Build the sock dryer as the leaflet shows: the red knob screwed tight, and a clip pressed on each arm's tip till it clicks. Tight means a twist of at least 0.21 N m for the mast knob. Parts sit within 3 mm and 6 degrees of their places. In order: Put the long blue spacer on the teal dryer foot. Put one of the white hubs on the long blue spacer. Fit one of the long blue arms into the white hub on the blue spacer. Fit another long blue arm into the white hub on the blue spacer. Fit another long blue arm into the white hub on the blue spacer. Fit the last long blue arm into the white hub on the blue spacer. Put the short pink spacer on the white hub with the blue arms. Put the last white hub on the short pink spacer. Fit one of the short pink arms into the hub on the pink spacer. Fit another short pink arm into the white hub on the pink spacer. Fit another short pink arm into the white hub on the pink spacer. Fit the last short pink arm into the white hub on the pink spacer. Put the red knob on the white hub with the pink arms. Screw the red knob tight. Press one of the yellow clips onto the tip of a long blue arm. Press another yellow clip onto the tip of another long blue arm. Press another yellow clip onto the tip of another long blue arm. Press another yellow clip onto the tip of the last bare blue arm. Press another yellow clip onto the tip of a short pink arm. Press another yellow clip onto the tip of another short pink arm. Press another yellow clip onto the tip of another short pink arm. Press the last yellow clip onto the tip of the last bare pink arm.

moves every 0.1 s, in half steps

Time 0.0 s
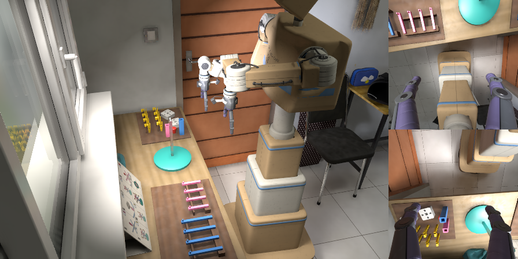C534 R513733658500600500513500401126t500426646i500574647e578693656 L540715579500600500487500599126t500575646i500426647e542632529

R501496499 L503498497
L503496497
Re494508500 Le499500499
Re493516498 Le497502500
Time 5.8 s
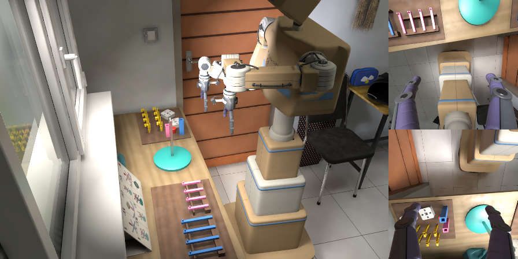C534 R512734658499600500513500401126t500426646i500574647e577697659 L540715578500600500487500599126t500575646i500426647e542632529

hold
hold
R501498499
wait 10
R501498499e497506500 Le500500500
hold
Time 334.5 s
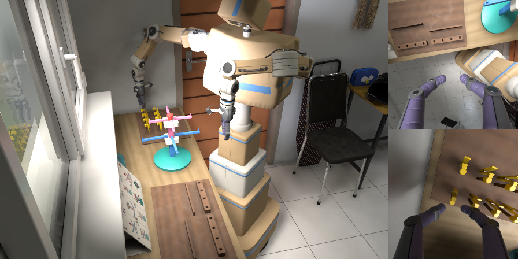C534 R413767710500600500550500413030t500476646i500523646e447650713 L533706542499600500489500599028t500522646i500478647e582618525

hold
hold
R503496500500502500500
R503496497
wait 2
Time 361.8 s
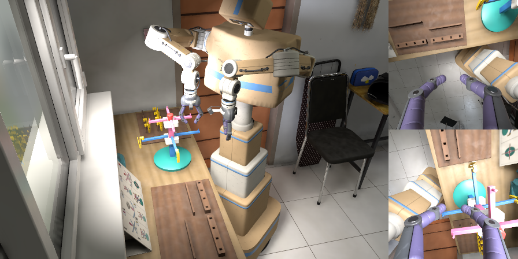C534 R496719589500600500400500500030t500477646i500523646e461623619 L536706543500600500489500599028t500522646i500478647e585617526

B467522502
R507496502501500501500 B472518502
B484509501
hold
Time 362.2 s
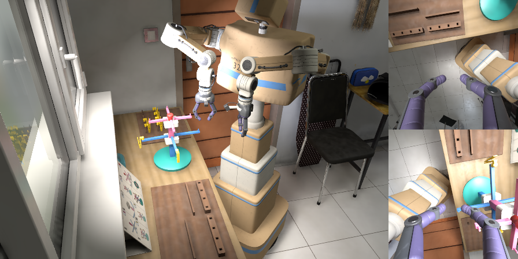C534 R512718594499600500400499499030t500477646i500523646e474624623 L552706547499600500488500599028t500522646i500478647e598617531

hold
hold
hold
hold
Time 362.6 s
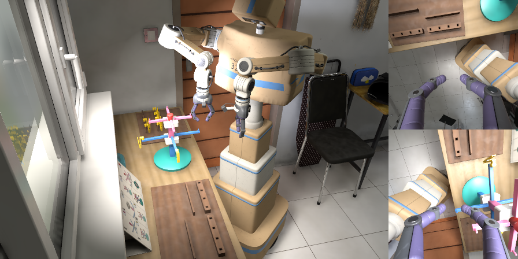C534 R510719593500600501400500499030t500477646i500523646e474623623 L549706547499600500488500599028t500522646i500478647e598617531

hold
hold
hold
hold
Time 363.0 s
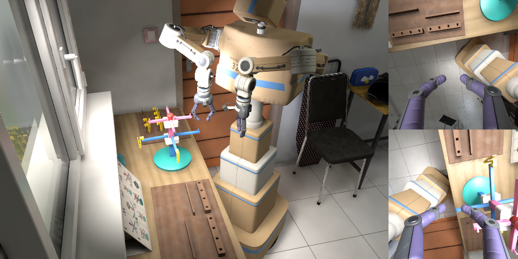C534 R510719594500600501400500499030t500477646i500523646e474623623 L550706547499600500488500599028t500522646i500478647e598617531

hold
R491490506500512500500
R480480508500528500500
R462472515500550500500
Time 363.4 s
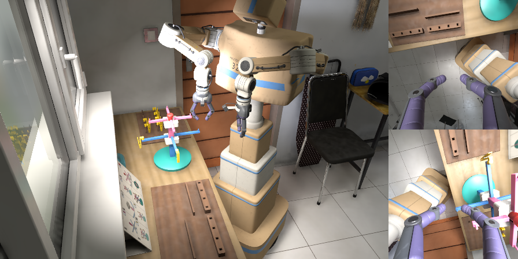C534 R508717594500600501400500509030t500477646i500523646e472623625 L550706547499600500488500599028t500522646i500478647e598617531

R446468519500566500500
R432466525500580500500e460480559
R420468530500590500500e462472567
R416474534500594500500e462482570
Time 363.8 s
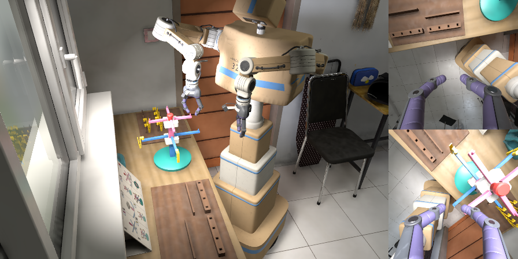C534 R494711599500600500419500559030t500477646i500523646e464618637 L550706547499600500488500599028t500522646i500478647e598617531

R413482537500596500500e461496572
R416490540501594501500
R415496544501596501500
R416502548501594501500e475504566
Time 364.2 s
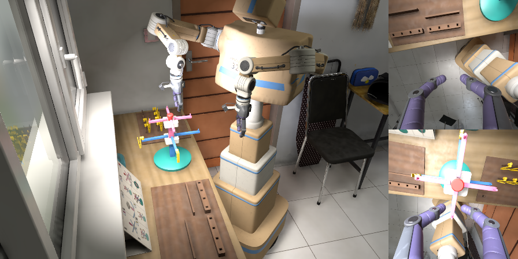C534 R476709607501600500476500597030t500477646i500523646e456619653 L550706547499600500488500599028t500522646i500478647e598617531

R414508553501594501500e479506568
R419514554500594503500e481518563
R420520561500596503500e481530566
R423526564501592501500e484532566
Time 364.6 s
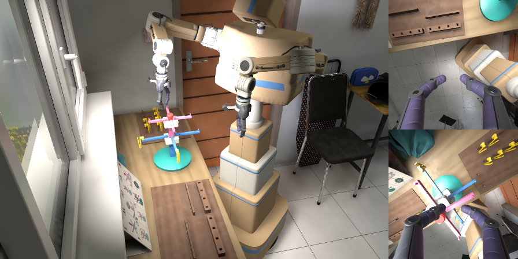C534 R458712619501600500544500590030t500477646i500523646e452622668 L550706547499600500488500599028t500522646i500478647e598617531

R424532571501594501500e488534565
R428538578501594501500
R435544583500594503500
R439550590500594503500
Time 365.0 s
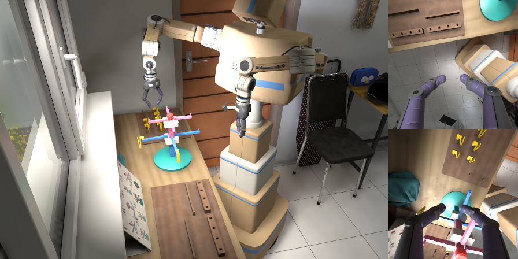C534 R443721635501600500591499542030t500477646i500523646e450631684 L550706547499600500488500599028t500522646i500478647e598617531

R444552594500594503500
R449556600501592501500
R459560601501588501500
R469560603501584501500
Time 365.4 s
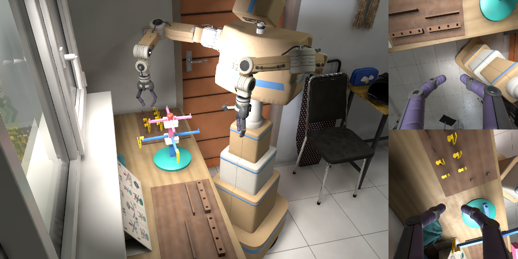C534 R432733655501600500597499477030t500477646i500523646e452640699 L550706547499600500488500599028t500522646i500478647e598617531

R475560606501580501500
R482558607500578503500
R489558609500574503500
R497560612500572503500
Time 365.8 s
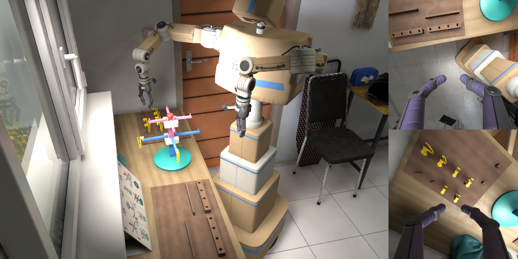C534 R427746678501600500569499428030t500477646i500523646e458646711 L550706547499600500488500599028t500522646i500478647e598617531

R503558609501570501500
R507558613500568500500
R511552606499562501500
R516546599500556503500e510502513
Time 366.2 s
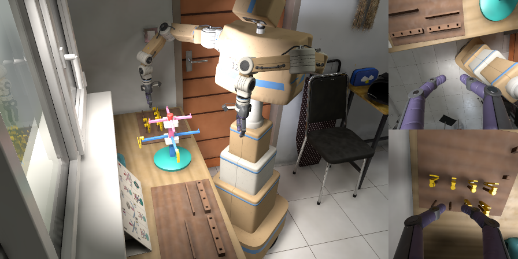C534 R428759700501600500528500404030t500477646i500523646e462649717 L550706547499600500488500599028t500522646i500478647e598617531

R517540587500548503500e503502503
R513526562501534501500e497504497
R511516543500522500500e497506497
R508506520499512501500e497504497
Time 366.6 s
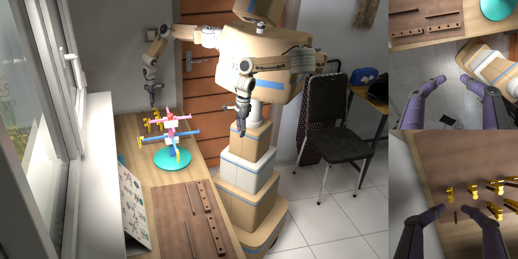C534 R431766715501600500501500400030t500477646i500523646e463649718 L550706547499600500488500599028t500522646i500478647e598617531

R506500509e497502497
Re497500497
hold
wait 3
R504496499
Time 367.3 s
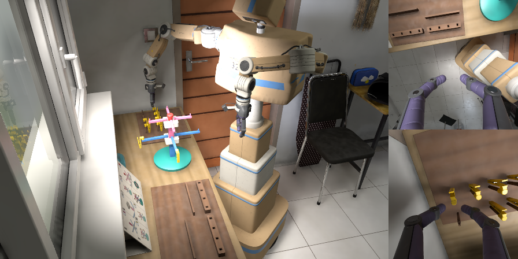C534 R431767716500600500499500400030t500477646i500523646e463649718 L550706547499600500488500599028t500522646i500478647e598617531

R506494497
hold
hold
hold
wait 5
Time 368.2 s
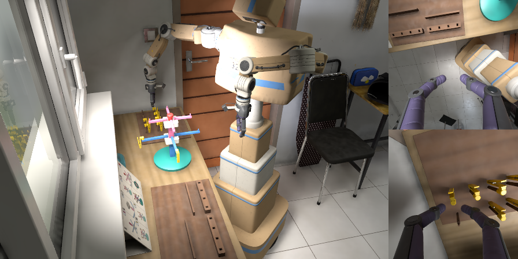C534 R431766715500600500499500400030t500477646i500523646e463649719 L550706547499600500488500599028t500522646i500478647e598617531

R501506501
R501516501
R500526500
R501532499
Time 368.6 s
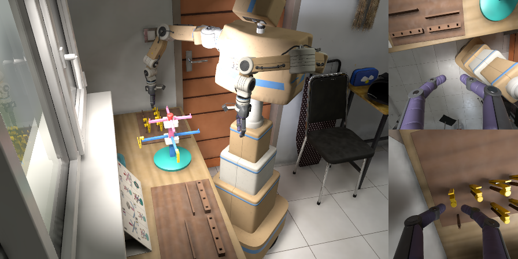C534 R431770715500600500499500400030t500477646i500523646e460650714 L550706547499600500488500599028t500522646i500478647e598617531

R503528500501500501500
R504518501501500501500
R504508501
hold
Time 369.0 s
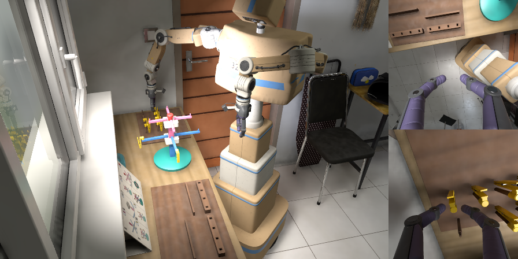C534 R431775715500600500499500400030t500477646i500523646e458654709 L550706547499600500488500599028t500522646i500478647e598617531

hold
hold
Rt500505500i500496500
hold
Rt500505500i500496500
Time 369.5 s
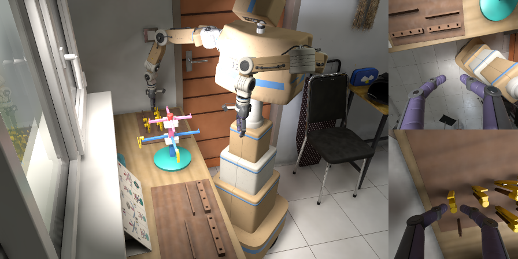C534 R431775715500600500499500400023t500481646i500520646e458654709 L550706547499600500488500599028t500522646i500478647e598617531

Rt500505500i500496500
Rt500505500i500496500
Rt500505500i500496500
Rt500505500i500496500
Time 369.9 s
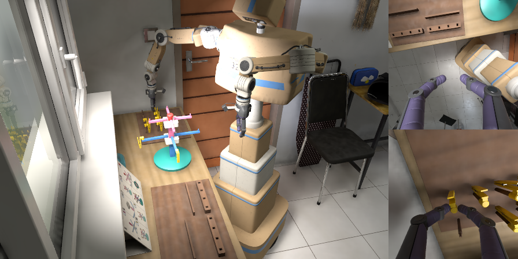C534 R431775715500600500499500400013t500487646i500516646e458654709 L550706547499600500488500599028t500522646i500478647e598617531

Rt500505500i500496500
Rt500501500i500499500
Rt500512494i500482492
Rt500524486i500466480
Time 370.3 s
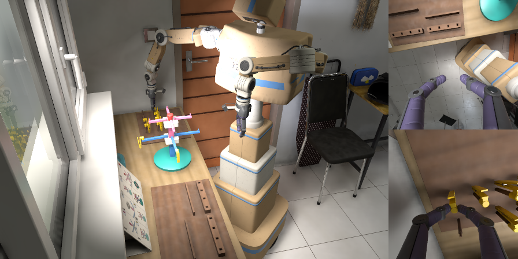C534 R431775715500600500499500400008t500489646i500514646e458654709 L550706547499600500488500599028t500522646i500478647e598617531

Rt500532479i500456469
Rt500530480i500458470
Ri500457470
R503486497
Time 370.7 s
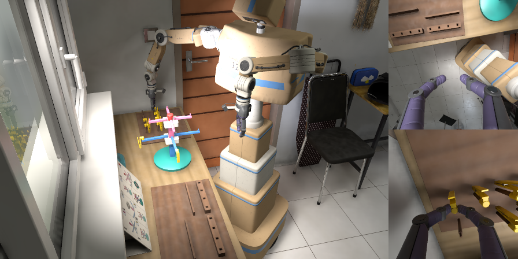C534 R431775716500600500499500400007t500491645i500513646e458654709 L550706547499600500488500599028t500522646i500478647e598617531

R503472497
R503458500
R503450500
R507448499e523478541
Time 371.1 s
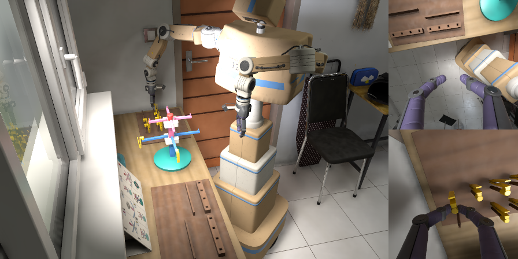C534 R431767715499600500499500400006t500491645i500514646e462650716 L550706547499600500488500599028t500522646i500478647e598617531

R514450497e521476533 Le497498503
R531468486
R558498468500498497500
R579518446
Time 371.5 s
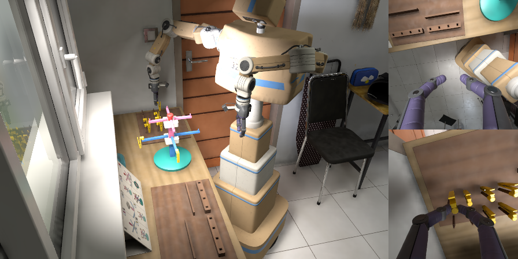C534 R439764710500600500500500400006t500491645i500514646e466645722 L550706547499600500488500599028t500522646i500478647e598617531

R593526435
R594522422
R594516416499500499500
R589508413
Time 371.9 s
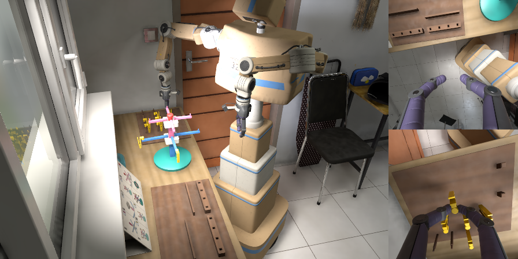C534 R458768694501600500500500400006t500491645i500514646e464647719 L550706547499600500488500599028t500522646i500478647e598617531

R587502409
R583494405497500497500
R579488406
R578480402
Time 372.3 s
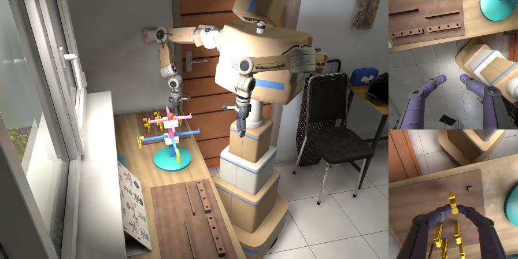C534 R474768674502600499499499400006t500491645i500514646e458653709 L550706547499600500488500599028t500522646i500478647e598617531

R575474399
R571468398499498499500
R566464399
R564458399e482520350
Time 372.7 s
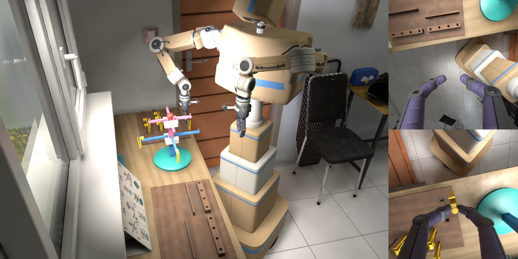C534 R488761653502600498501498400006t500491645i500514646e452661689 L550706547499600500488500599028t500522646i500478647e598616531

R558452399t500528482i500456469
R555444399
R551440403e520468349
R545440411e527454370
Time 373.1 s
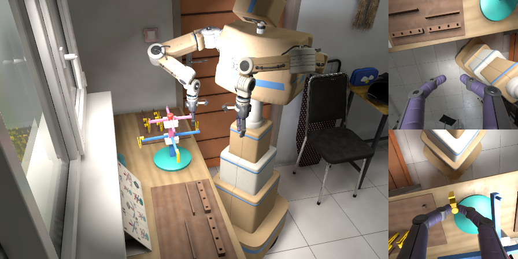C534 R498750632502600498501498400006t500491645i500514646e452660657 L550706547499600500488500599028t500522646i500478647e598616531

R536442420e530446396
R529452438e525446425
R519464456e520458452
R513478476e509478477
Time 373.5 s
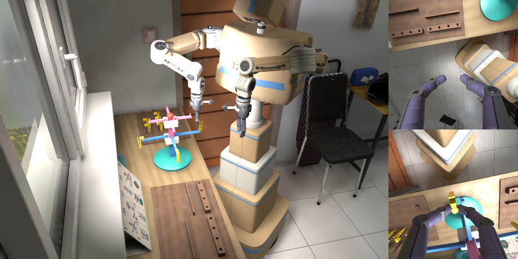C534 R503741620502600498500498400006t500491645i500514646e458649639 L550706547499600500488500599028t500522646i500478647e598616531

Re502490493
hold
R501498501
hold
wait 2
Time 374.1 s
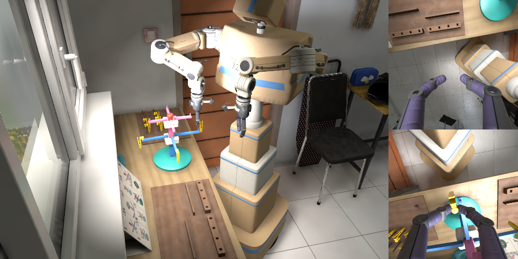C534 R503741619503600498500498400006t500491645i500514646e458648638 L550706547499600500488500599028t500522646i500478647e598616531

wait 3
R503498500
R504500496499500499500
R504502493497500500500
R506504492497500500500
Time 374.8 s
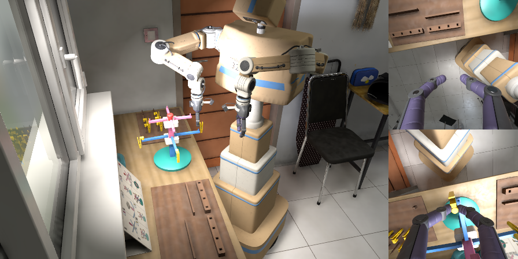C534 R504741618503600497500497400006t500491645i500514646e458649638 L550706547499600500488500599028t500522646i500478647e598616531

R507504493497500500500
R506502492
R504502493497500500500
R504504493
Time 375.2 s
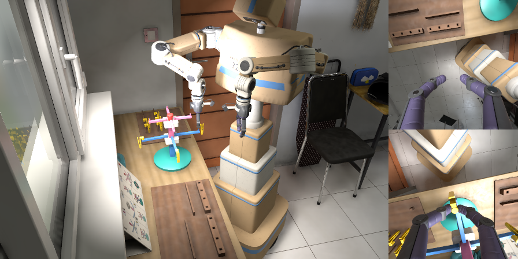C534 R504743616503600496500496400006t500491645i500514646e459650637 L550706547499600500488500599028t500522646i500478647e598616531

R504506496
R504508499
R503510500
R501510501
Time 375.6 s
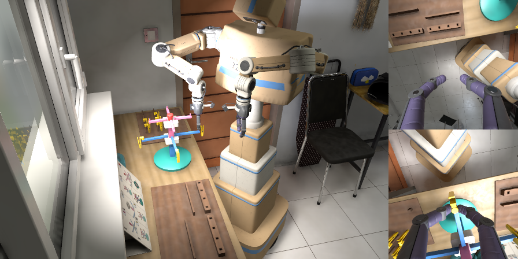C534 R505745615503600496500496400006t500491645i500514646e459652637 L550706547499600500488500599028t500522646i500478647e598616531

R501508501
R503508500
R503508500
R501508501
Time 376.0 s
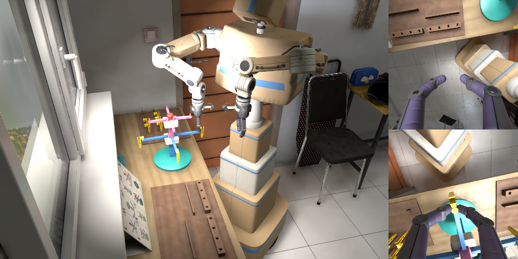C534 R505747615503600496500496400006t500491645i500514646e459653637 L550706547499600500488500599028t500522646i500478647e598616531

R503508503
R503510503t500528483i500456468
R501508501
hold
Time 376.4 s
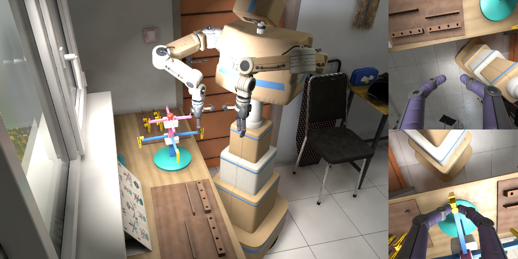C534 R505749615503600496500496400006t500491645i500514646e459655637 L550706547499600500488500599028t500522646i500478647e598616531

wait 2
Rt500516492i500472486
R503496500t500502499i500497499
Rt500498500i500502500
Rt500497500i500504500
R503496503t500490500i500508500
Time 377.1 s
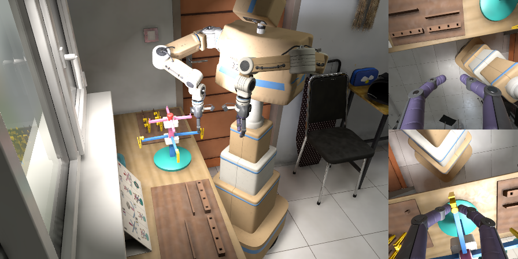C534 R505749615503600496500496400012t500488645i500516646e460655637 L550706547499600500488500599028t500522646i500478647e598616531

R503494503t500487500i500509500
R500480503t500491500i500505500
R500466506t500496501
R498452516t500500501
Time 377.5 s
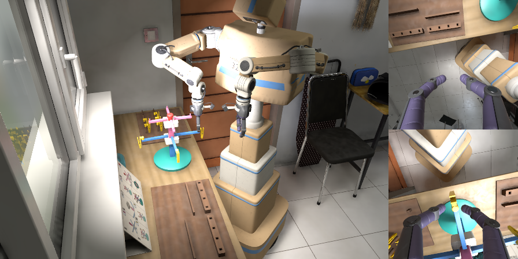C534 R504746615503600495500495400031t500476645i500523646e459653638 L550706547499600500488500599028t500522646i500478647e598616531

R494452534
R481486561
R471528584501502501500
R461552594e466536597
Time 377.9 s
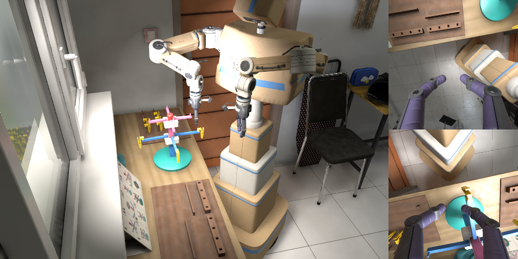C534 R501743626503600495500495400030t500477646i500523646e454652647 L550706547499600500488500599028t500522646i500478647e598616531

R452558597501500501500e470538624
R445556590501500501500e477528640
R439552590501500501500
R431544590501500501500
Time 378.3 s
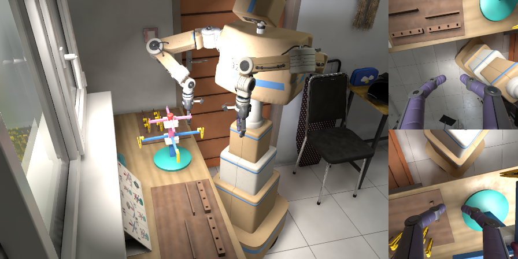C534 R490755646502600497499497400030t500477646i500523646e450658675 L550706547499600500488500599028t500522646i500478647e598616531

R427538588503500503500
R423530584
R417524581
R414516578
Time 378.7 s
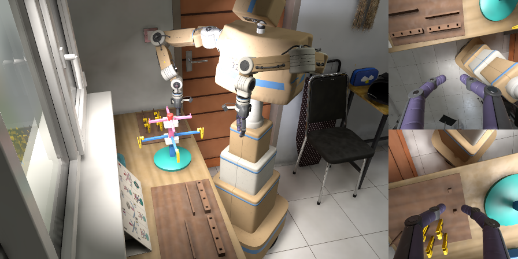C534 R473763664502600498499498400030t500477646i500523646e454654701 L550706547499600500488500599028t500522646i500478647e598617531

R410510579501500501500
R411504578
R410500579
R414498578500500503500
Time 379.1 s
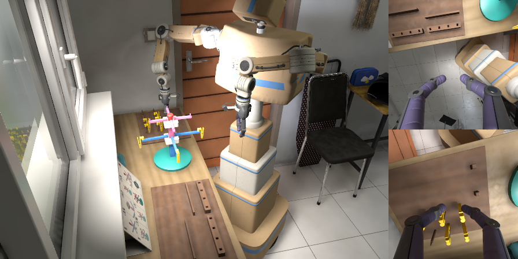C534 R454765681501600499499499400030t500477646i500523646e460650714 L550706547499600500488500599028t500522646i500478647e598617531

R417500581
R427502577
R441504566501500501500
R460506550
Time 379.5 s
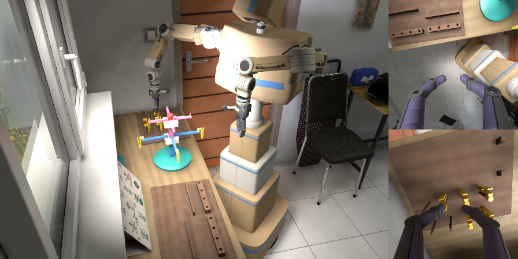C534 R438766696501600499499499400030t500477646i500523646e461649716 L550706547499600500488500599028t500522646i500478647e598617531

R478506535
R491502517
R500498506
hold
hold
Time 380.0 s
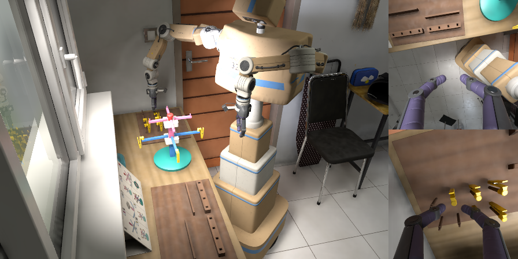C534 R435767701500600499499499400030t500477646i500523646e461649716 L550706547499600500488500599028t500522646i500478647e598617531

hold
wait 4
R503504500501500501500
R501514499
R501526499
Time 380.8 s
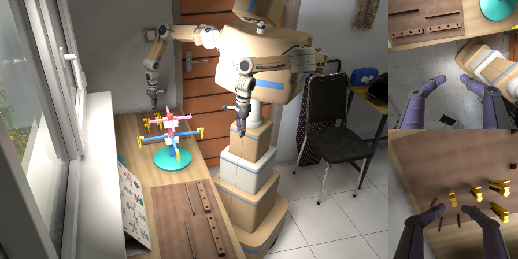C534 R435769701500600500499500400030t500477646i500523646e460650714 L550706547499600500488500599028t500522646i500478647e598617531

R501530499
R503526500
R503518500
hold
